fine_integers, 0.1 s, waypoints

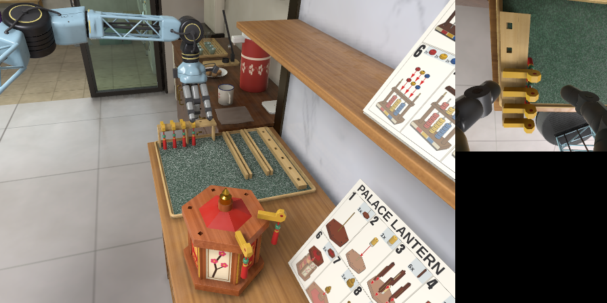R 878 66 962, -4 -6 -100, -44 -89 7, 77, tips 0 -51 176, 30 125 157, 0 49 178, -30 124 157. Base. Camera 174 -806 1533, 59 57 -57, 71 -70 3
87812,6603,96214,29891,-6998,-319,7668,0,-5131,17589,3034,12452,15686,0,4866,17832,-3035,12420,15742,0,0,0

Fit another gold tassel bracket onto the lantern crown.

88078,7284,94993,30075,-6600,-282,7636,0,-5149,17602,3034,12379,15776,0,4858,17839,-3034,12445,15718,-1,-6,-3
